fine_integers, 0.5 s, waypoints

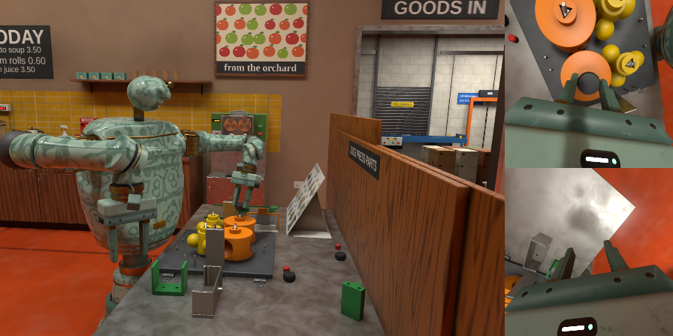R 521 -405 1100, 0 -1 -100, -25 -97 1, 54. L 356 222 1043, -1 -34 -94, -100 0 1, 39. Base. Camera 1160 -867 1418, -56 81 -17, 82 57 2
52072,-40459,109977,31050,-4016,-10,5423,35599,22161,104310,20260,-20300,3461,3884,0,0,0

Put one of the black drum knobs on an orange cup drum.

52073,-40459,109976,31051,-4016,-10,5423,35619,22021,102891,20259,-20302,3461,2904,0,10,-3
